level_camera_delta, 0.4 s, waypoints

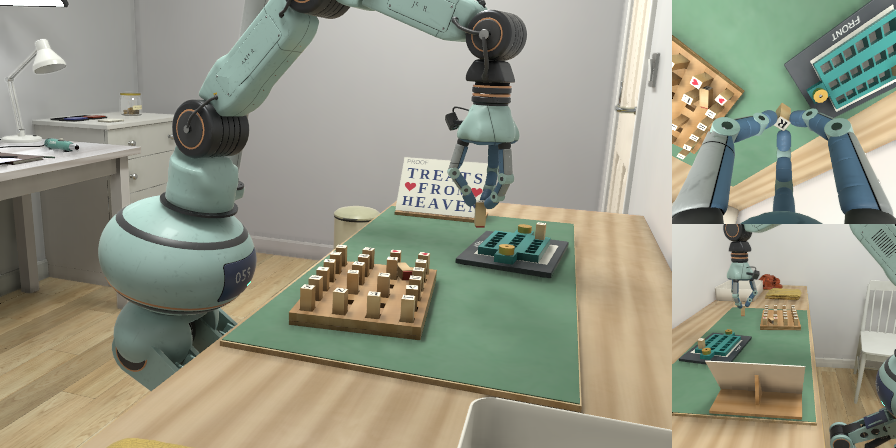R 242 208 1024, 0 100 0, 100 0 -1, 18, tips 0 -18 146, 14 8 146, -14 8 146. Base. Camera 345, 1 24 97, 100 -3 0

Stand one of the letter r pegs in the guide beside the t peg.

R578500569500427499497t500500499i500500499m501499500 B500500500
